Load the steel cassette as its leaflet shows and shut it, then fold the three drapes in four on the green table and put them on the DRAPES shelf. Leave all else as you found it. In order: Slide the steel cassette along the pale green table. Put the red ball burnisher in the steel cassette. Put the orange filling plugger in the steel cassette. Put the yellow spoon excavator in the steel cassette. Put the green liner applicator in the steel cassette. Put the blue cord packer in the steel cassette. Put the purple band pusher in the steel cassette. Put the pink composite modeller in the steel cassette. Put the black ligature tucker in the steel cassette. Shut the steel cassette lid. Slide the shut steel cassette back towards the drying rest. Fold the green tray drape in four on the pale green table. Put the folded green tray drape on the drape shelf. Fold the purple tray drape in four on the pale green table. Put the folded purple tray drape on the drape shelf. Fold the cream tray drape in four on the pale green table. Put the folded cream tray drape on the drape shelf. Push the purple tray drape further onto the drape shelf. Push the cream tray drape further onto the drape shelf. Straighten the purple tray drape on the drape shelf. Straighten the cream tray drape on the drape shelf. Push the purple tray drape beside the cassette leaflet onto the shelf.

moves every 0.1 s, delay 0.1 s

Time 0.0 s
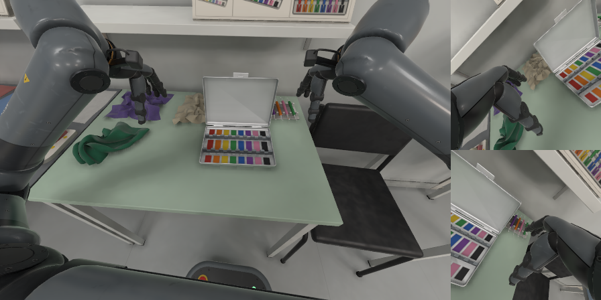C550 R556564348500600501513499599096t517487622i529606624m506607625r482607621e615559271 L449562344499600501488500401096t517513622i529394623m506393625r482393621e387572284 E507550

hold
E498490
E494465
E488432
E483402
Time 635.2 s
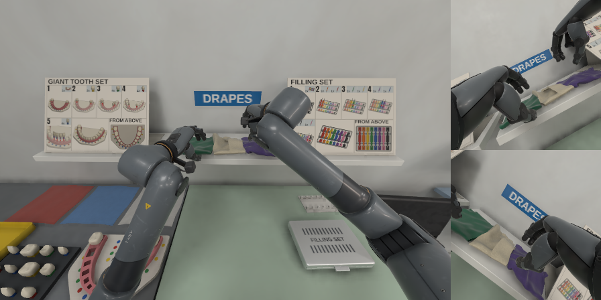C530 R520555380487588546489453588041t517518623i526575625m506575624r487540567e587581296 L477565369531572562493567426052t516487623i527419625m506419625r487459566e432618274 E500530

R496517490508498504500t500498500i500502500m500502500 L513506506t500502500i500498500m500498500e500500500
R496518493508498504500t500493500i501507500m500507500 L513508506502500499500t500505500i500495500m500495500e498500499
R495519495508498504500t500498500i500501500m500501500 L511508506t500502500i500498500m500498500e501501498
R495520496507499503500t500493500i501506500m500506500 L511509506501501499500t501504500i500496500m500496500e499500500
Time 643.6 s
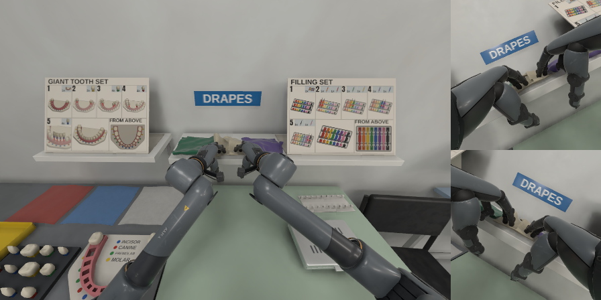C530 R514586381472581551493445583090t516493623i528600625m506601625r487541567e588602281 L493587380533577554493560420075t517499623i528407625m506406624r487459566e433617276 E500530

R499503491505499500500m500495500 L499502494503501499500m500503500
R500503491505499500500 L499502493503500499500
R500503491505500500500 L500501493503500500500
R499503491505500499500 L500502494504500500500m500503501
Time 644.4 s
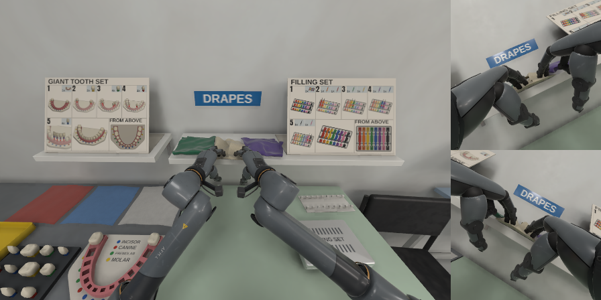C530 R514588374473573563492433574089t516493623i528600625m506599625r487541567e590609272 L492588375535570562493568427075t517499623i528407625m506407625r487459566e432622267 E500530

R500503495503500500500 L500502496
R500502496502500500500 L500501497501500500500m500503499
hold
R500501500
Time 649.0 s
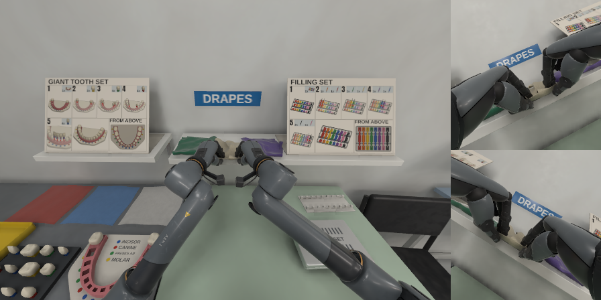C530 R513580379474570566491430571002t517536625i524555626m506555627r487540567e588606277 L493581379535569564494570428002t517466625i524448625m506448627r487460566e434619273 E500530

Rt502519494i499490496m500490495r500500497 Lt502478492i499513495m500511493
Rt503526491i499489495m500488493 Lm500511494r500500497
Rr500500497 Lr500500497
Rr500500497 Lr500500497
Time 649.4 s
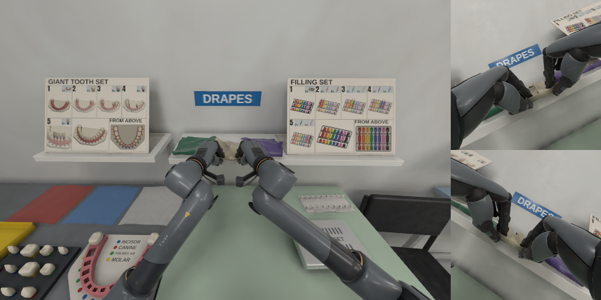C530 R513579379474570566491430570001t516536625i524551625m506554626r487540564e588606277 L493581379535569564494570428000t517465624i524449625m506448626r487460563e434619273 E500530

Rr500500497 Lr500500497
Rr500500497 Lr500500497
R500500501r500500497 L500499501500500501500
R500498502 L500496501r500499497
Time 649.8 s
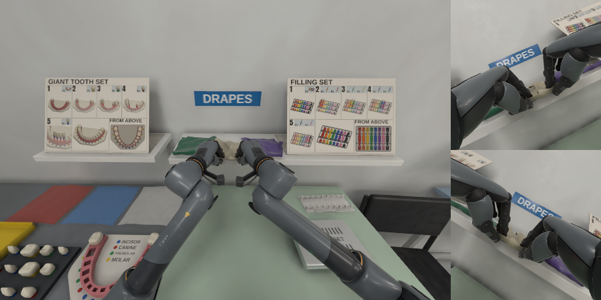C530 R513579379473570566491430570000t516536625i524551625m506554626r487540560e588606277 L493581379535569564494570428000t517465624i524449625m506449626r487459559e434619273 E500530

R500495503500500500500r500501498 L500493502501501500500
R500492503501500500500r500501498 L500490503
R500488504502500500500 L500488504501500500500r500499499
R500486505r500501499 L500486505502500500500
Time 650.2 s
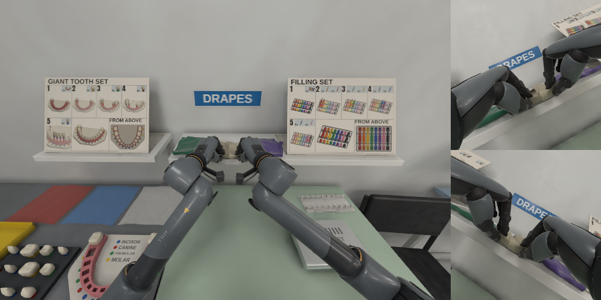C530 R513576380473569567491429570000t516536625i524551625m506553626r487541558e587605278 L493577380535568564493570429000t517465624i524449625m506449625r487458557e434618275 E500530

R500486506502501500500 L500485506502500500500
R500487507r500501499e500492509 L500487507502500500500r500499500
R499486507502500500500 L500487507502500500500
R500487507502499499500 L500487507502500500500
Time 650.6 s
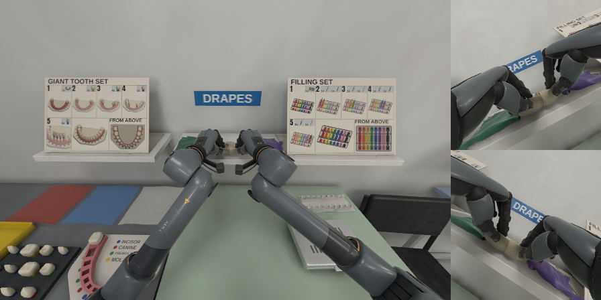C530 R513570383474568569492427568000t516536625i524551625m506553626r486542557e587602282 L493571383535566566493572431000t517465624i524449625m506449625r486457556e435615279 E500530

R500488506502500500500 L500488506502500500500
R500490505502500500500 L500491505502500500500
R500493504 L500493504
R500496503501500500500 L500495502501500500500
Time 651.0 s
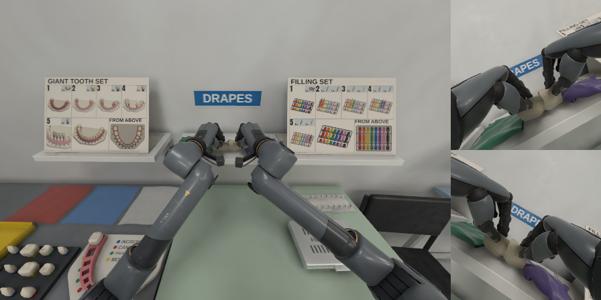C530 R513565385474566571491426566000t516536625i524551625m506553626r486543556e586600285 L493566386535565568493574433000t517465624i524449625m506449625r486457557e435613282 E500530

R500498501
L500499500
hold
hold
R501497501 L500498501
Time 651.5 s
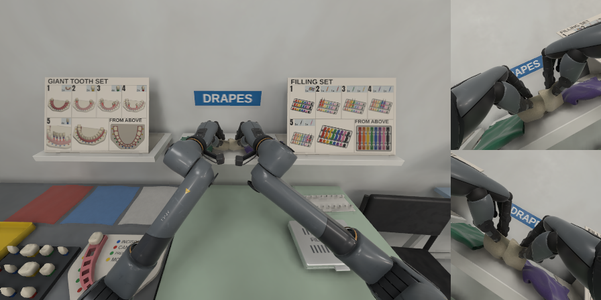C530 R513564386474565571491425566000t516536625i524551625m506553626r486543556e586599285 L493565386535564568493574434000t517465624i524449625m506449625r486457557e435612283 E500530

R501494502501501500500 L500495503
R500490504 L500491504501499499500
R500488505501500500500 L500489505502499499500
R500485506502500500500 L500486507502500500500
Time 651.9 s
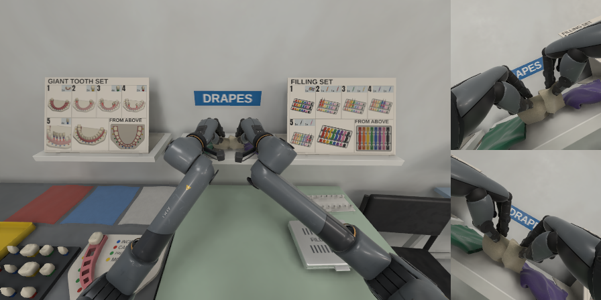C530 R513561387474565572491424565000t516536625i524551625m506553626r486543556e585598286 L493563388535563569494575434000t517465624i524449625m506449625r486457557e436611284 E500530

R500482508503500500500 L500483508502500500500
R500481509 L500481508502500500500
R500482508502500499500 L500482508503500500500
R500482509502500499500 L499482509e498488510
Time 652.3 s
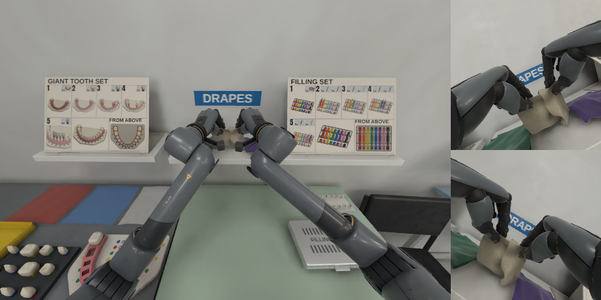C530 R513554391474563574491423563000t516536625i524551625m506553626r486543556e584594290 L493555391535561571494577437000t517465624i524449625m506449625r486457557e437607288 E500530

R499481509502500500500 L499482509502500500500
R499481510502500500500 L499481509502500500500
R499483510502500500500 L499483510502500500500
R499482510502500500500 L499482510502500500500
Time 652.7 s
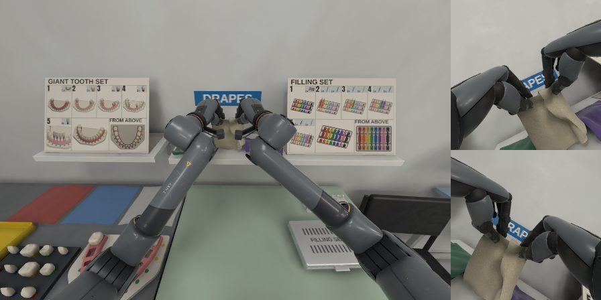C530 R513546395475561575491421560000t516536625i524551625m506553626r486543556e582590294 L493548395535559573494579439000t517465624i524449625m506449625r486457557e437602293 E500530

R499482509502500500500e497487508 L499483510502500499500
R499485508502500500500e498488507 L499485508502500499500
R500488507502500500500 L499487507502500500500
R500490505 L499490505
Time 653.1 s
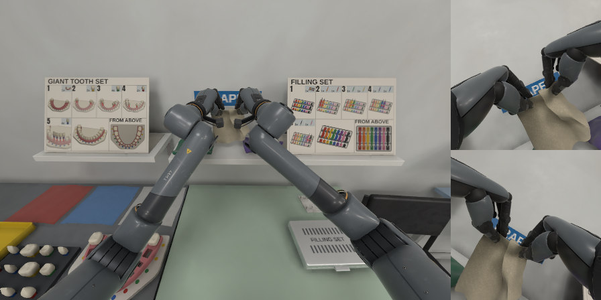C530 R512539399475559577490419558000t516536625i524551625m506553626r486543556e580584298 L493540400535557574495581441000t517465624i524449625m506449625r486457557e438596297 E500530

R500493503 L500493503
R499496501 L500497502
hold
R500500500
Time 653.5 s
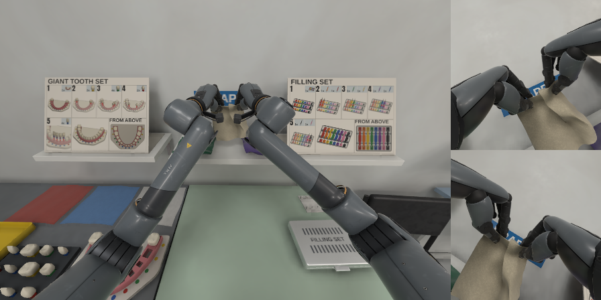C530 R512536400475558577490419558000t516536625i524551625m506553626r486543556e579582299 L492538401535556575495581442000t517465624i524449625m506449625r486457557e438594299 E500530

hold
hold
hold
hold
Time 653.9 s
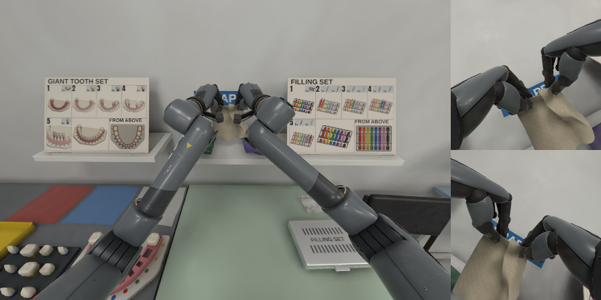C530 R512536401475558577491419558000t516536625i524551625m506553626r486543556e579582299 L493538401535556575495581442000t517465624i524449625m506449625r486457557e438594299 E500530

hold
hold
hold
hold
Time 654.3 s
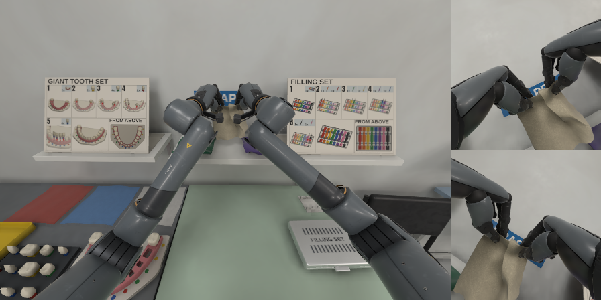C530 R512536401475558577491419558000t516536625i524551625m506553626r486543556e579582299 L493538401535556575495581442000t517465624i524449625m506449625r486457557e438594299 E500530

hold
hold
hold
hold
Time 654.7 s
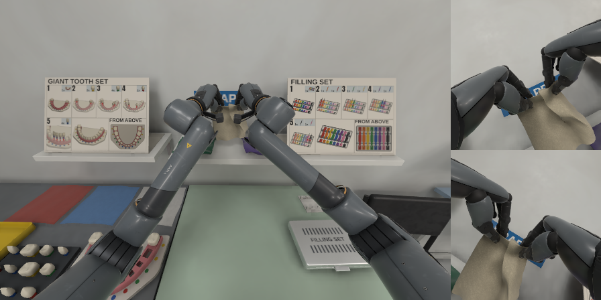C530 R512536401475558577491419558000t516536625i524551625m506553626r486543556e579582299 L493538401535556575495581442000t517465624i524449625m506449625r486457557e438594299 E500530

hold
hold
L498500499
L496500500
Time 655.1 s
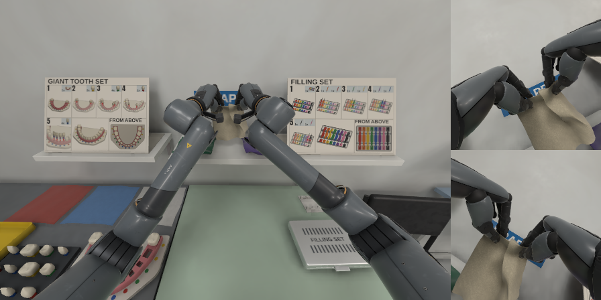C530 R512536401475558577491419558000t516536625i524551625m506553626r486543556e579582299 L493538401535556575495581442000t517465624i524449625m506449625r486457557e438594299 E500530

L495500500
L495500500
L495500500
L494500500
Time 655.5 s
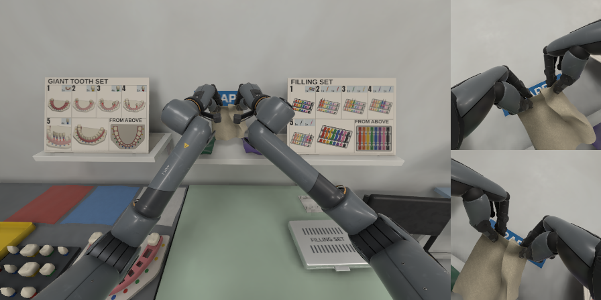C530 R512536400475558577490419558000t516536625i524551625m506553626r486543556e579582299 L491538401535556575495581442000t517466624i524449625m506449625r486457557e437594298 E500530

L493500500
R500500500500500500500 L500500500500500500500
hold
hold
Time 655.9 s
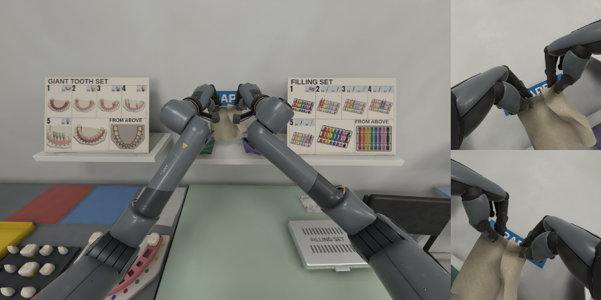C530 R511536400474558577490419558000t516536625i524551625m506552625r486543556e579582299 L491538401536556575495581442000t517466624i524449625m506449625r486457557e437594298 E500530

hold
hold
hold
hold
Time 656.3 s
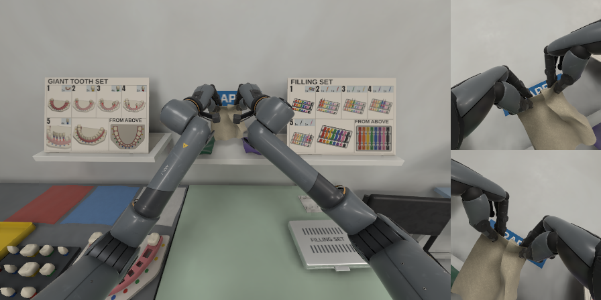C530 R511536400474558577490419558000t516536625i524551625m506552625r486543556e579582299 L491538401536556575495581442000t517466624i524449625m506449625r486457557e437594298 E500530

hold
hold
hold
hold
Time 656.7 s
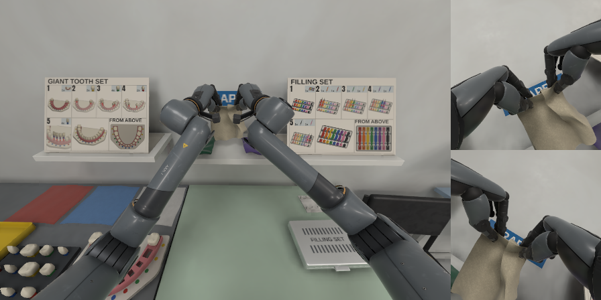C530 R511536400474558577491419558000t516536625i524551625m506552625r486543556e579582299 L491538401536556575495581442000t517466624i524449625m506449625r486457557e437594298 E500530

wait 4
R500499502 L501499502
R500499505 L501499505
R499499508 L500499508
R498499511 L499499511
R498499514501500500500 L499499514
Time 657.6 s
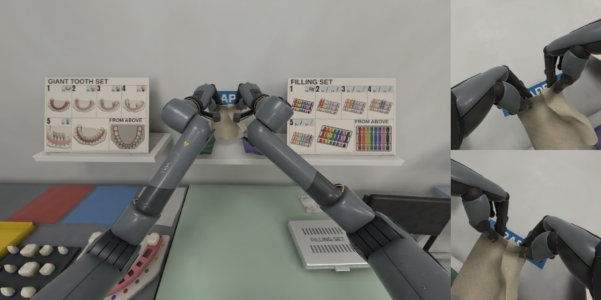C530 R511536403474558577491419558000t516536625i524551625m506552625r486543556e578581300 L491538403535556575495581442000t517466624i524449625m506449625r486457557e437593299 E500530

R498499516 L498499517
R498499517 L498498518
R498499517 L498498517500499501500
R499500517 L499499517
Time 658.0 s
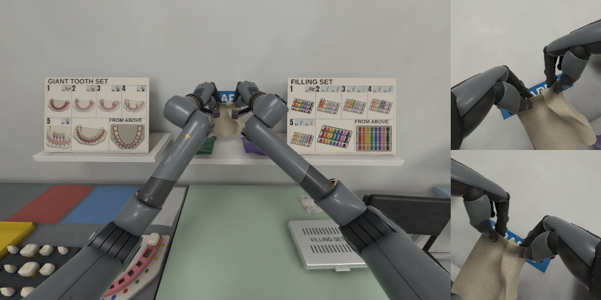C530 R511536410474558578491419557000t516536625i524551625m506552625r486543556e574579302 L490537410536556575495581442000t517466624i524449625m506449625r486457557e439589301 E500530

R499500517 L499501517
R499501518 L499501517
R499501517 L499502517
R500503517 L500503517
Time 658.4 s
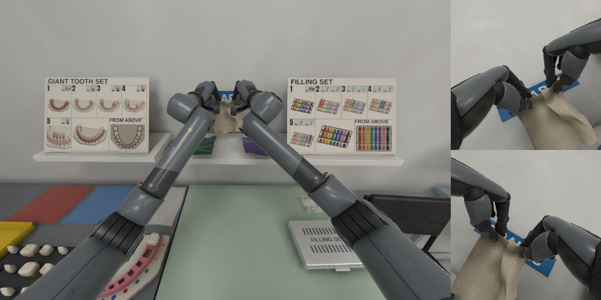C530 R510536418474558578490419557000t516536625i524551625m506552625r486543556e570576304 L489538418534557575494581441000t517466624i524449625m506449625r486457557e440584304 E500530

R500505515 L500505516
R500510509 L500509510
R500514503 L500514503
R500516499 L500516498
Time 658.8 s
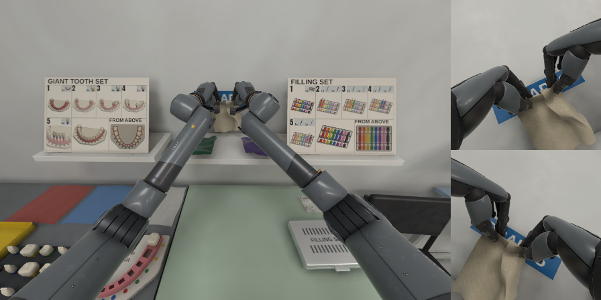C530 R510539424474558578490419557000t516536625i524551625m506552625r486543556e566574305 L489540425535557575494581441000t517466624i524449625m506449625r486457557e442581305 E500530

R500516495499500500500 L499517495
R499515492e507510495 L499515492499500500500
R499514489499500500500 L499514489
R499513487499500500500 L499512487499500500500
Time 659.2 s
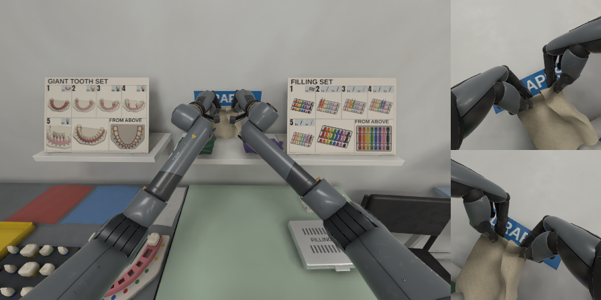C530 R510546422474558577491419558000t516536625i524551625m506552625r486543556e567579304 L489548423534557575494580441000t517466624i524449625m506449625r486457557e442587303 E500530

R499512486499500500500 L499511486
R499511486499500500500 L500511486499500500500
R500511486498500500500 L499511487498500500500
R500511487 L499511487
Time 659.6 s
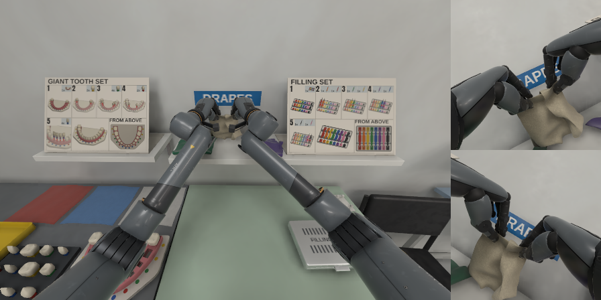C530 R509551416474559576491420559000t516536625i524551625m506552625r486543556e570585301 L489553417534558574495580440000t517466624i524449625m506449625r486457557e440594299 E500530

R499512487498500500500 L499511487498500500500
R499512487 L499512487
R499512487498500500500 L499512487498501500500
R499512487498500500500 L500512487498501500500
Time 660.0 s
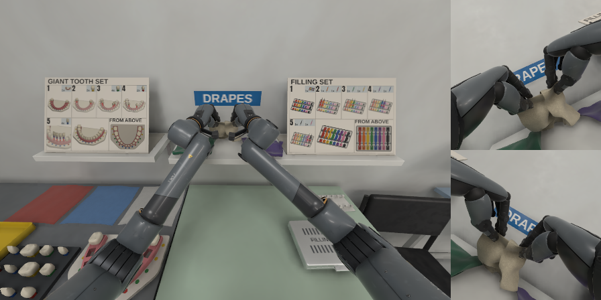C530 R509556411475561575491421561000t516536625i524551625m506552625r486543556e573590298 L488558411534560573495578438000t517466624i524449625m506449625r486457557e439599295 E500530

R499511487498499500500 L499511487498500500500
R499510489 L499510489
R499509491499500500500 L500509491499500500500
R500507493499500500500 L500507493499500500500
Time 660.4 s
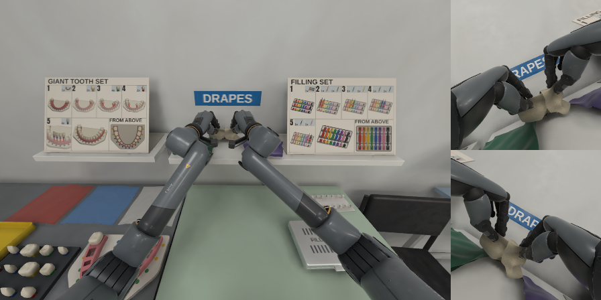C530 R509561405474563573491423563000t516536625i524551625m506552625r486543556e575594295 L488563406535562571494577436000t517466624i524449625m506449625r486457557e437604291 E500530

R500505495499500500500 L499504495499500500500
hold
L500501499
hold
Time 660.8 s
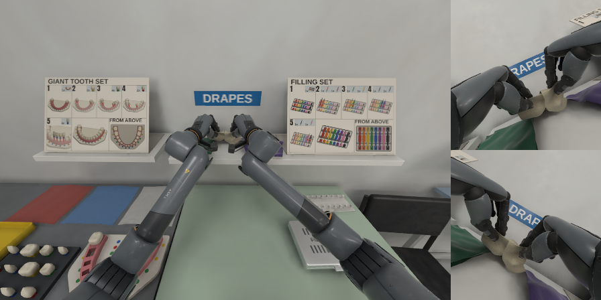C530 R509564403474564573491423564000t516536625i524551625m506552625r486543556e575596293 L488565404535562570494576435000t517466624i524449625m506449625r486457557e437606290 E500530

hold
L500499500
R500500499
R500501497499500500500 L500501498499500500500
R500503495 L500503496e495501499
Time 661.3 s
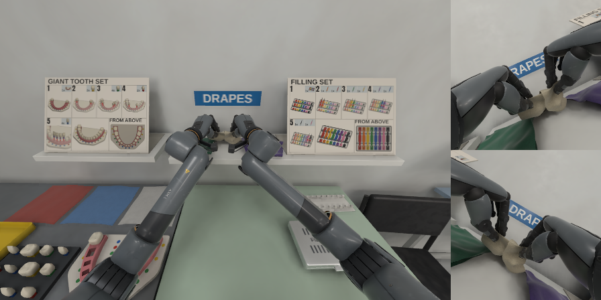C530 R509564403474564573491424564000t516536625i524551625m506552625r486543556e575596293 L488565404535563570494576435000t517466624i524449625m506449625r486457557e437606289 E500530

R500504494499500500500 L500504494
R499505492499500500500e505502497 L500506492499500500500
R499507490498500500500 L499507491498501501500
R499509489498500500500 L499507490498501501500
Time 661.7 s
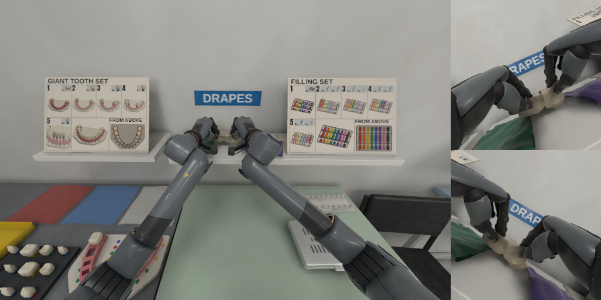C530 R508566400474565572491425565000t516536625i524551625m506552625r486543556e577596292 L488567401535564569494575434000t517466624i524449625m506449625r486457557e435607288 E500530

R499509490498500500500 L499508489498500500500
R499509490497500500500 L499509490497500500500
R500510491497500500500 L499510491497500500500
R499509492497500501500 L499510492497500500500
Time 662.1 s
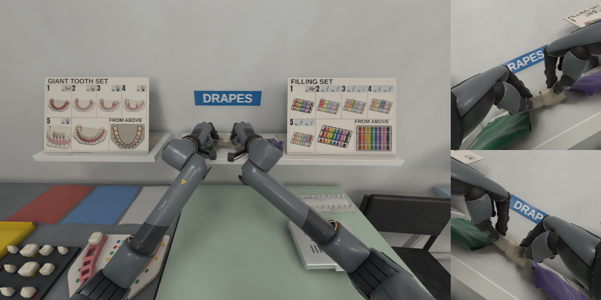C530 R508570396474568569491427568000t516536625i524551625m506551625r486543556e578599290 L487571396535566566493572431000t517466624i524449625m506449625r486457557e433610285 E500530

R500509493 L500509493
R500507494498499500500 L500507495498500500500
R500505496 L500505496
R500503498499500500500 L500503497499500501500
